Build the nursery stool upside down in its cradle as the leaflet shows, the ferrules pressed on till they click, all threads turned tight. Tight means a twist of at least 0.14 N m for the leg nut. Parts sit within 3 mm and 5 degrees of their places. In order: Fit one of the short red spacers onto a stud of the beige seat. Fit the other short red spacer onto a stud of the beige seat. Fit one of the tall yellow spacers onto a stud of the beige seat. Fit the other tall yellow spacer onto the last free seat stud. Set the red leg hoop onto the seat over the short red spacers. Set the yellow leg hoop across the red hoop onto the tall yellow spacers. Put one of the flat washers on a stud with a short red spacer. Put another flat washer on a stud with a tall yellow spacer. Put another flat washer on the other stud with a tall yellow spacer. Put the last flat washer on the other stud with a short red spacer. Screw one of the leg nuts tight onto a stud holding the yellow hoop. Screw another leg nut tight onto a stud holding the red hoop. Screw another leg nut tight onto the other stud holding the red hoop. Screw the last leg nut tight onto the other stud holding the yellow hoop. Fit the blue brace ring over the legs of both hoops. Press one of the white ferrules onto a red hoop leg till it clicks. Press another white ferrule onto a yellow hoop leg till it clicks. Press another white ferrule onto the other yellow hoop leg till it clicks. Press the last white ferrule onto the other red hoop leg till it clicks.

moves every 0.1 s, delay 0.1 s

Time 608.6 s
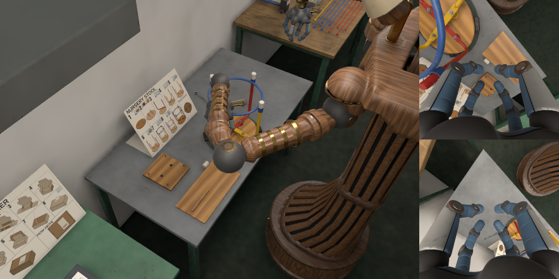C549 R622796702500600500442500418040t500470679i530500679m500530679r470500679e726736696 L514822547502600501583499444041t500530679i530500679m500470679r470500679e520741442

L483549500500500501500
L483548502e499525512
L483548503e499523513
L483548503e500526514
L485549503e501527514
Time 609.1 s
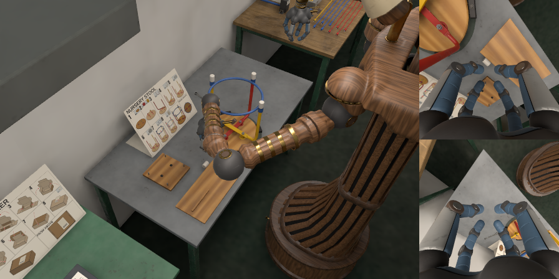C549 R622795702500600500442500418040t500470679i530500679m500530679r470500679e726736696 L504850547502600500583499444041t500530679i530500679m500470679r470500679e520756446

L488546502e502525513
L492537501
L497526500
L500512500
hold
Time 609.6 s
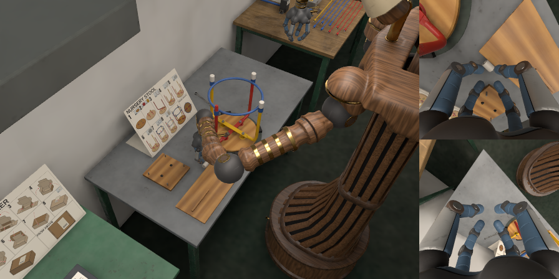C549 R622796702500600500442500418040t500470679i530500679m500530679r470500679e726736696 L498872548502600500583499444041t500530679i530500679m500470679r470500679e521768451

hold
L500499499
Lt500497500i504500499m500503500r496500499
Lr494500501
Lt500498500r491500503
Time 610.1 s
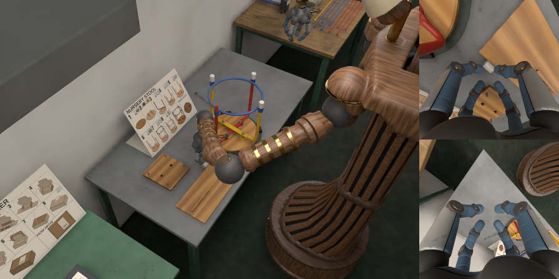C549 R622796702500600500442500418040t500470679i530500679m500530679r470500679e726736696 L498873548501600501583500444038t500528679i531500678m500471679r468500678e522769451

Li504500500r491500503
Li504500500r491500502
Li505500500r491500502
Li505500500r491500502
Li506500501r491500502
